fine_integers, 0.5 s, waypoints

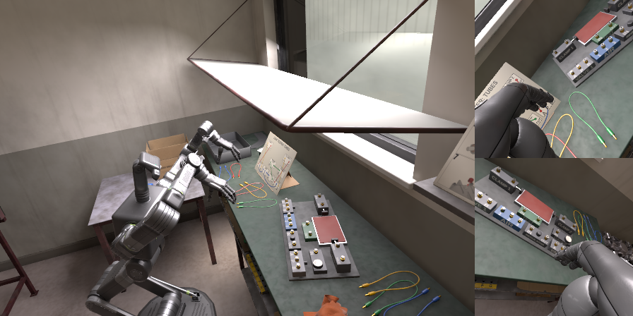R 437 7 297, 0 0 -100, 100 0 0, 96, tips 15 -12 123, 21 106 124, 4 106 125, -13 107 122, -28 104 102. L 401 389 304, 0 0 -100, -100 0 0, 96, tips 15 12 123, 21 -106 124, 4 -106 125, -13 -107 122, -28 -104 102. Base. Camera 773 -1088 1025, -19 89 -42, 98 15 -13
43697,679,29732,-22210,-22211,34,9600,1492,-1200,12307,2113,10562,12425,393,10631,12533,-1256,10666,12164,-2816,10434,10224,40099,38857,30399,22209,-22192,4,9600,1506,1201,12308,2110,-10566,12423,397,-10620,12530,-1254,-10690,12154,-2814,-10437,10222,0,0,0

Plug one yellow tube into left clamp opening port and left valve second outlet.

43692,698,29723,-22210,-22211,34,9600,1492,-1200,12307,2113,10562,12425,393,10631,12533,-1256,10666,12164,-2816,10434,10224,40089,38885,30434,22209,-22192,4,7859,1506,1201,12308,1634,-10566,12422,499,-5382,9880,-1152,-5286,10226,-2410,-6503,10391,0,0,0
